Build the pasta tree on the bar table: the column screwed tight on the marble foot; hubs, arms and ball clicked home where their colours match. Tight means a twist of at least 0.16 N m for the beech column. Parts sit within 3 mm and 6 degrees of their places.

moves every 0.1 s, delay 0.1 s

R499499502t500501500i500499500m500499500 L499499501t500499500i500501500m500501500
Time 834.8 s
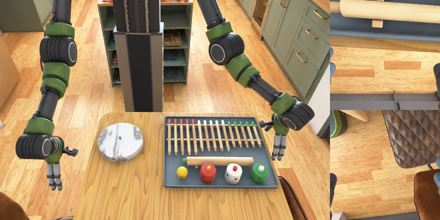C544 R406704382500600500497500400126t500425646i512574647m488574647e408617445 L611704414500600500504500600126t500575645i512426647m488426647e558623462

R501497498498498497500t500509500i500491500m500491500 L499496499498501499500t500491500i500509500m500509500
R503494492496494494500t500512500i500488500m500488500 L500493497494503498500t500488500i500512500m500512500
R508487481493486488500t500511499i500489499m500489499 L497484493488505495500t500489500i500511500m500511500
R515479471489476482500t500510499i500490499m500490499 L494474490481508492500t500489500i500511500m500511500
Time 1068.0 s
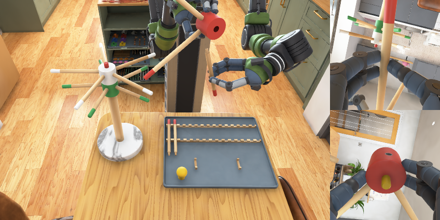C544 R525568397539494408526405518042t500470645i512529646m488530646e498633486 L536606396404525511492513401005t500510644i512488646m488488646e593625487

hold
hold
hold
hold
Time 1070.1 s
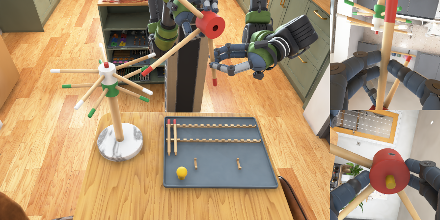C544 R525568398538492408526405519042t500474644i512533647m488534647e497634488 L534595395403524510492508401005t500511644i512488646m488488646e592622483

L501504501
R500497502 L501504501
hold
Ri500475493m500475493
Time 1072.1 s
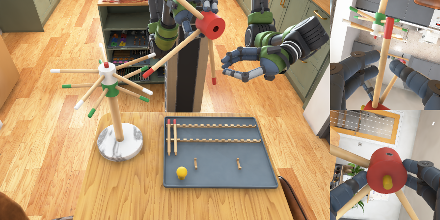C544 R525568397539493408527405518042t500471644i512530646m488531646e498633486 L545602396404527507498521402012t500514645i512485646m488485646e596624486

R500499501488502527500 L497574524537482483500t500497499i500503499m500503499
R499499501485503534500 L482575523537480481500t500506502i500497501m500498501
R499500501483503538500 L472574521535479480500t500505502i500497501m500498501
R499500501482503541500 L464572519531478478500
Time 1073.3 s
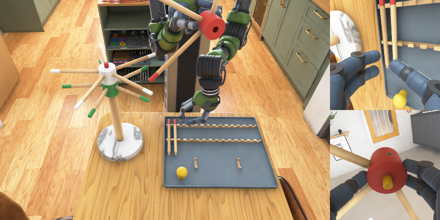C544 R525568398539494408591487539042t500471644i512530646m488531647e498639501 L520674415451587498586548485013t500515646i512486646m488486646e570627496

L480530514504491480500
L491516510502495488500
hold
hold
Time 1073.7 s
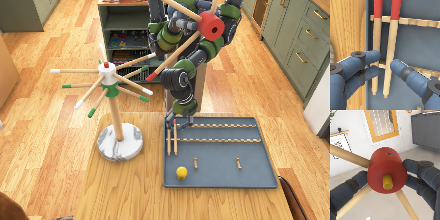C544 R524568397539494408591488539042t500471644i512530646m488531647e498640502 L512687419476597500597524499013t500515646i512486646m488486646e557618490

hold
hold
hold
hold
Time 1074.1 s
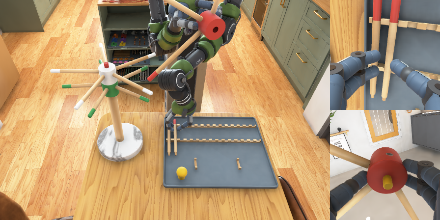C544 R525568398539494408591488539042t500471644i512530646m488531647e498640502 L512688420478598500598522500013t500515646i512486646m488486646e556618490

hold
L501499501
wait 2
L502506501
L502513501500500501500
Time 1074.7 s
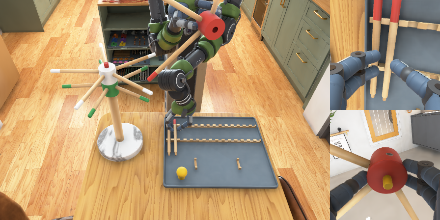C544 R524568398539493408591488539042t500471644i512530646m488531647e498640502 L512688420478598500598522499013t500515646i512486646m488486646e556617490

L502520501
L502522500
L502520501
L502516501t500496500i500503500m500503500
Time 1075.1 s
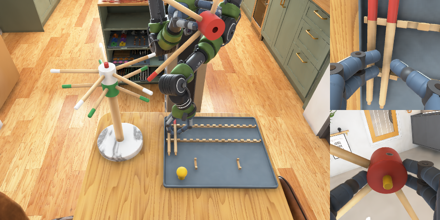C544 R524568397539494408591488539042t500471644i512530646m488531647e498640502 L512693419477597500597523499013t500515646i512486646m488486646e556616489

L501511502t500495500i500504500m500504500
L501508502t500496500i500499500m500499500
Lt500496498i500504498m500504498
L500506502t500486493i500514494m500514494
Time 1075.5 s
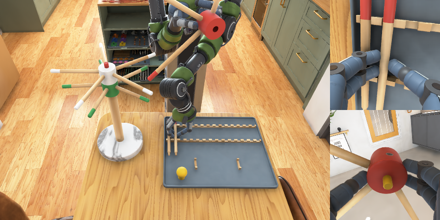C544 R525568398539493408591488539042t500471644i512530646m488531647e498640502 L512696419477597500597523500008t500512645i512486647m488486647e555615488

L499503502t500477486i500523489m500523489
L500497502t500475485i500524489m500524489
L500486502501501501500
L501472500501502503500
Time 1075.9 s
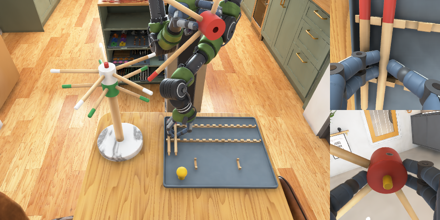C544 R525568397539494408591488539042t500471644i512530646m488531647e498640501 L512697419477597500597523500005t500510643i512487645m488487645e555615488

L505455495504504509500
L512443491506508517500
L519432483507515529500
Rm500474492 L525427479504522538500
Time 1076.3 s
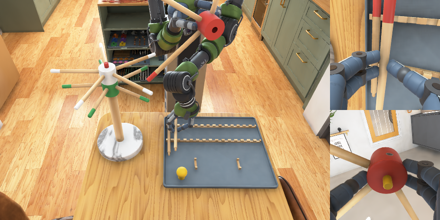C544 R524568397539493408591488539042t500471644i512530646m488531647e498640501 L513685417469595505595531497005t500510643i512487646m488487646e559618489

R502499501 L530423476497528543500
L532422477488531543500
L532421479478531541500
L531421481470530538500
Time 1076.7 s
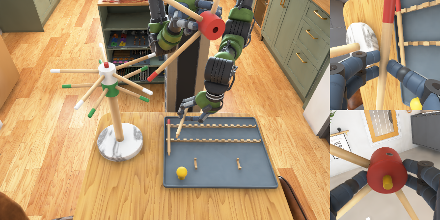C544 R525568397539494408591488539042t500471644i512530646m488531647e498640501 L520660410434573519568568473005t500510643i512487646m488487646e573621485

L531421483462527535500
L531421484457524532500
L531421485453520528500
L530422485452516525500
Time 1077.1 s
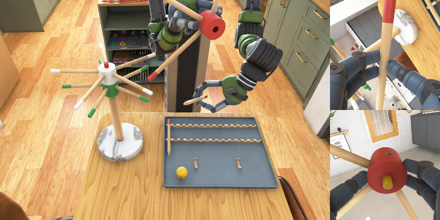C544 R525568398539493408591488539042t500471644i512530646m488531647e498640502 L530634404416549521523568430005t500510643i512487646m488487646e585623485

L526427488456511521500t500477486i500524488m500524488
L520436490463507516500
L511452494474504511500
L504468497485502506500
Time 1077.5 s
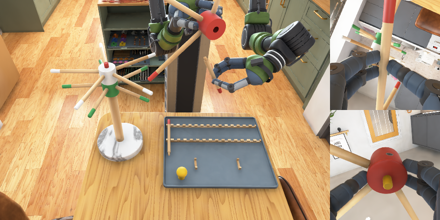C544 R525568397539494408591488539042t500471644i512530646m488531647e498640502 L539609399408536513497527404005t500510643i512487646m488487646e593624485

L500483499
L499492500498500502500
hold
hold
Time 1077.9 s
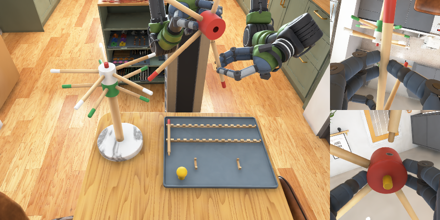C544 R525568398539494408591488539042t500471644i512530646m488531647e498640501 L540601398406533510494514401005t500510643i512488646m488488646e594623484

hold
L499497502
L497493501
L496490501
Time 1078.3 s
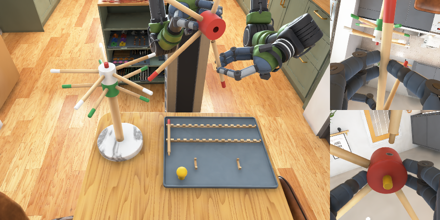C544 R525568398539494408591488539042t500471644i512530646m488531647e498640501 L540601397406532510494514401005t500510643i512488646m488488646e594624485

L496488500
L495487500
L495486500
R501502502 L495486500
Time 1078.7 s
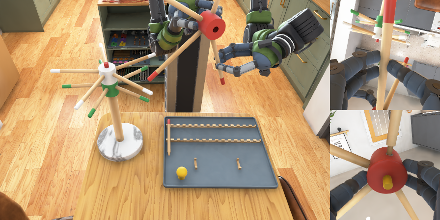C544 R525568398539494408591488539042t500471644i512530646m488531647e498640501 L539597397406532510494514401005t500510643i512488646m488488646e593622483

R502505502 L496486500
R503507503 L497489501
R503508502 L497490501t500477487
hold
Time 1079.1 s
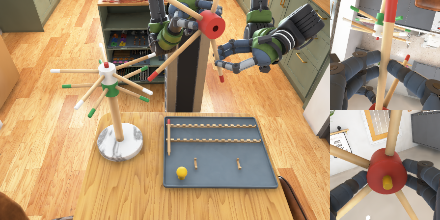C544 R525568398538492408591489539042t500471644i512530646m488531646e498640502 L538595397406533510494514401005t500510643i512488646m488488646e593621481

Lt500475485i500522490m500522490
Rt500530488i500474492m500473492
R503506501
R501500501 L499498502
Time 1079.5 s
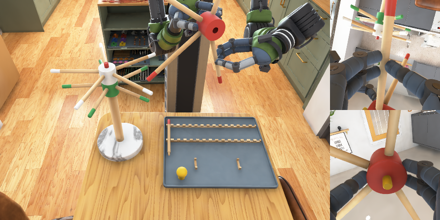C544 R525570398538493408592489539042t500471644i512529646m488530647e497640503 L538593396406532510494514401000t500501639i512494644m488493644e593620481

R499491501 L501507502t500491496i500511495m500512495
R498490501 L502509502t500495499i500508497m500508497
L502508502t500511508i500492504m500492504
R500496502 Lt500509508
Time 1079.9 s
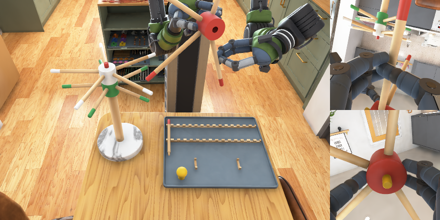C544 R525568397538493408592489539042t500471644i512530647m488530646e498640502 L538594397406532510494514401000t500498638i512496643m488496644e593621481

Lt500508507
Lt500505502i500503499m500503499
R500499502500500500500 L500499502t500492495i500514494m500515494
Lt500483487i500522489m500523489
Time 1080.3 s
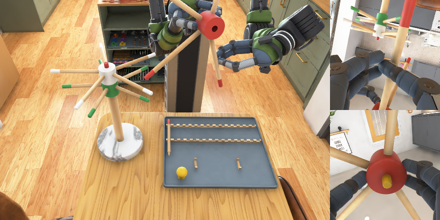C544 R524568397538493408592490539042t500471644i512530647m488530646e498640502 L538595397406532510494514401000t500500642i512492646m488491646e593621482

Lt500481487i500522489m500522489
Li500519490m500519490
Lt500484490
Lt500485489i500516491m500516491
Lt500490492i500512493m500512493
Lt500504500i500499499m500499499
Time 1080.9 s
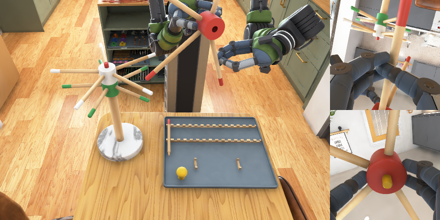C544 R524568397538493408592490538042t500471644i512530647m488530646e498640502 L538595397406532510494514401000t500497639i512498644m488497644e593621482

Lt500518505i500487503m500487503
Lt500521506i500484504m500485504
Lm500487503
L499500501t500515504i500493501
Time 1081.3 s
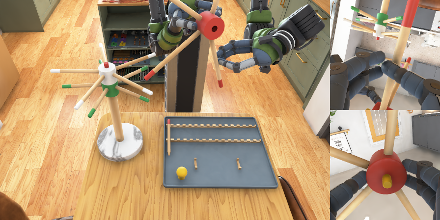C544 R524568397538494408592491538042t500471644i512530647m488530646e498640502 L538595397406532510494514401002t500507641i512488646m488488646e593621482

Lt500513504i500498500m500498500
Lt500512505
L499500501
L500500501t500508504
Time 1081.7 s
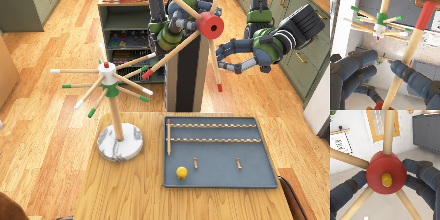C544 R524568397537494407592492538042t500471644i512530647m488530646e498640502 L539595397406532510494514401018t500517644i512482647m488482647e593621482

L503499501
L508497500t500505502i500501500m500501500
L511496500
L513496500t500499500i500503500m500503500
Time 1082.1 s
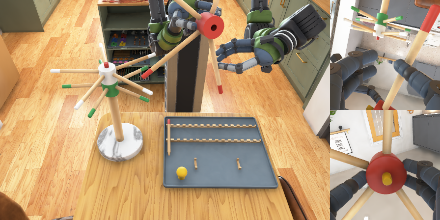C544 R524568397537493408592491538042t500471644i512530647m488530646e498640502 L540594397406532510494514401022t500521647i512482647m488482647e594621482

L517503502504498497500t500493498i500503499m500503499
L523512505508495494500t500494498
R499499502499500503500 L525529511516490488500i500501500m500501500
R499499502497500507500 L523545516523486483500
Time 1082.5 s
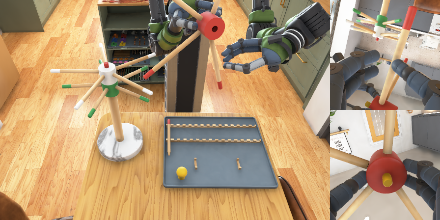C544 R525568397538494408592490539042t500471644i512530647m488530647e498640502 L545595397406534509497518402014t500516646i512485646m488485646e596621481

R500499502493501516500 L513558519529482480500
R500499502489501524500 L501565520532480479500
R500499501486502532500 L485567520531479479500
R499499501484502537500 L473567519528479479500
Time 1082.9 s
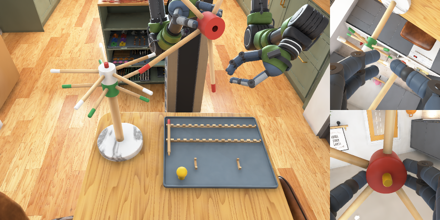C544 R525568397538494408592506538042t500471644i512530647m488530647e497640504 L551613402413550505520543412013t500516646i512485647m488485647e595625487

R499499502483503539500 L463565518525479480500
R499499502482503540500 L459564516521479481500
R500500502483502539500 L456563516519479481500
R501500502483502538500 L455563516517479481500
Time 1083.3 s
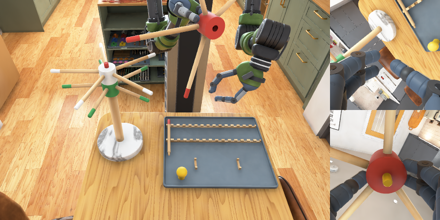C544 R524568397538494408581551530042t500471644i512530647m488530647e493642509 L541635407426567503550559437013t500516646i512485647m488485647e586628492

R501499502486502531500 L455562516516479481500
R501499502489501524500 L454563515515479481500
R500499502493500514500 L454562515513479480500
L454562514512480480500
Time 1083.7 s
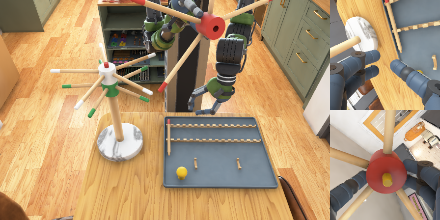C544 R525568397538494408556581518042t500471644i512530647m488530647e491643513 L526657412441581502575556464013t500516646i512485647m488485647e575628495

L456560515510481480500
L458557515508482481500
L466547515505485484500
L476535513502489488500
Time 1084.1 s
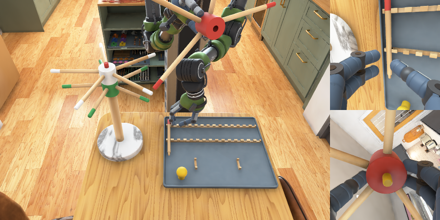C544 R524568397539494408550585516042t500471644i512530647m488530647e490643513 L511678416460592502591540489013t500516646i512485647m488485647e562622492

L487521510501493493500
hold
L500502503500499499500
hold
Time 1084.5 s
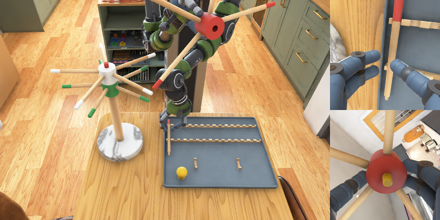C544 R524568397539493408551585516042t500471644i512530647m488530647e490643513 L505687419471596500596529499013t500516646i512485647m488485647e555616489

hold
hold
L501507501
L501515501
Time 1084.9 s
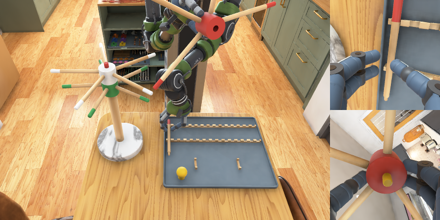C544 R524568397539493408551585516042t500471644i512530647m488530647e490643513 L505687419471596500596529499013t500516646i512485647m488485647e555616489

L502522501
L502523501
L502520501
L502516501t500496500i500505500m500505500
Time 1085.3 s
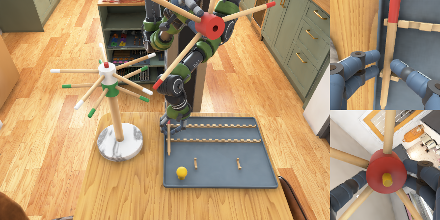C544 R524568397539493408551585516042t500471644i512530647m488530647e490643513 L505694419471596500596529499013t500516646i512485647m488485647e554614488

L501511502t500495500m500506500
L502512502t500500499i500505500m500505500
Lt500500499i500506500m500506500
hold
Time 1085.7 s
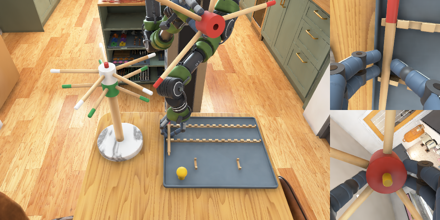C544 R525568399539493408551585515042t500471644i512530647m488530647e490643513 L505695419469595500595531498012t500515646i512486647m488487647e553612486

L503509502m500506500
L504505502t500499500i500506500m500506500
L504496502
L504485501501500499500i500507499m500507499
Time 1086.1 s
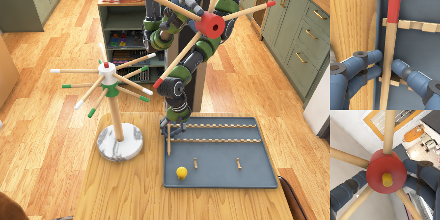C544 R524568398539493408551585515042t500471644i512530647m488530647e490643513 L505695419469595500595531498012t500517646i512488647m488488647e553613487

L507468497504502504500i500505499m500505499
L511451493506506511500t500488495i500509495m500509495
L519440488509512520500t500476488i500517491m500517491
Rt500530489i500473490m500475492 L526434483509518529500t500498501i500501501m500502501
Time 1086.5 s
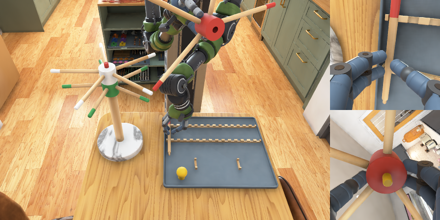C544 R524568397539494408551585516042t500471644i512530647m488530647e490643513 L506688418466594504594534498002t500513645i512495646m488494646e557616488

R502499502500501501500 L532431478506524535500t500503504m500497503
L535429476500528539500t500502503
R501499500 L536429476491530539500t500497501
R500499501500500500500 L536428478483530539500t500494497i500505498m500505498
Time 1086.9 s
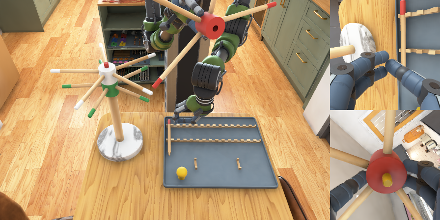C544 R525568398539494408550585515042t500471644i512530646m488530647e490643513 L515665411439576523574565481000t500509645i512496647m488497646e569617482

R500498503 L536428480476529536500t500483491i500514493m500514493
L536428481470528534500t500474483i500522487m500522487
L536428482464526531500t500480488i500517491m500516491
L536429483459524529500t500488493i500511494m500510494
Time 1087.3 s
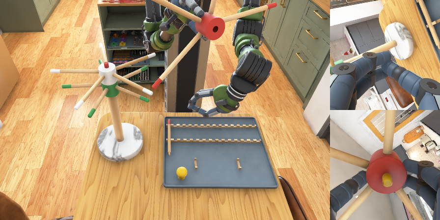C544 R524568397539494408550585516042t500471644i512530646m488530647e490643513 L526641404421552533530579446000t500503643i512500645m488500645e581617479

L536429483456521526500t500496498i500505498m500505498
L534430484455517524500t500502501i500499500m500499500
L529435487459513519500t500504502i500497501m500498501
L521443490465509515500t500503501m500498501
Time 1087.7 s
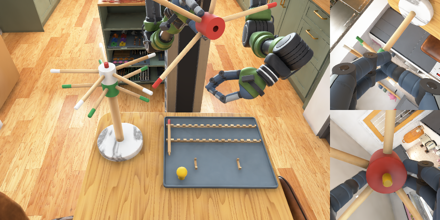C544 R525568397539494408550585516042t500471644i512530646m488530647e490643513 L537618398415542532490547412000t500504643i512499645m488499645e591616477

L511458494477505509500
L503473497487502505500
L500486500
L499494501498500501500
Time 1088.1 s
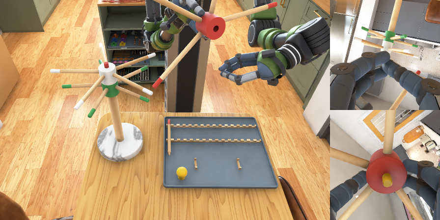C544 R525568398539494408550585516042t500471644i512530646m488530647e490643513 L543602394412540526479515403000t500505643i512498646m488498646e595615475

hold
hold
hold
hold
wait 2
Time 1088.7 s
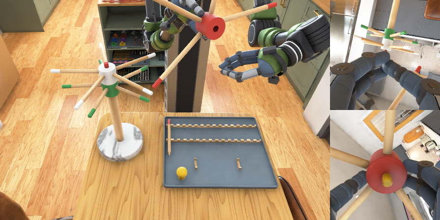C544 R525568398539494408550585516042t500471644i512530646m488530647e490643513 L542601394412539525479513403000t500505643i512498646m488498646e595615475

hold
L496505503505499499500t500503500i500498500m500498500
L492512505511498497500t500507501i500493501m500493501
L485528509521496493500t500510502i500488501m500488501
L479542511531493488500t500509502i500489501m500488501
L473557515538489483500m500492500
